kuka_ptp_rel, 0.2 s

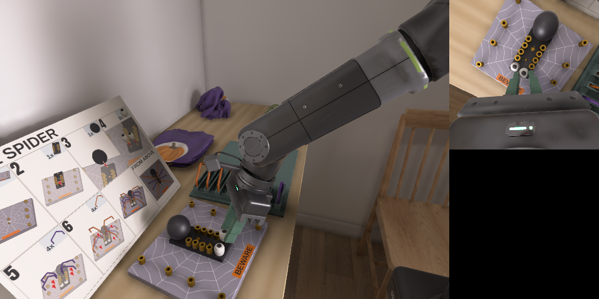R joints -2 26 102 19 34 -43, 516 -6 59, 32 19 -93, 51 -86 0, 19. Torso joints 357. Base. Camera 392 351 459, 30 -82 -48, -94 -33 -2

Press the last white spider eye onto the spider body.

PTP_REL {A1 0.01, A2 0.37, A3 -0.15, A4 0.13, A5 -0.03, A6 -0.31}
GRIP(7.7)
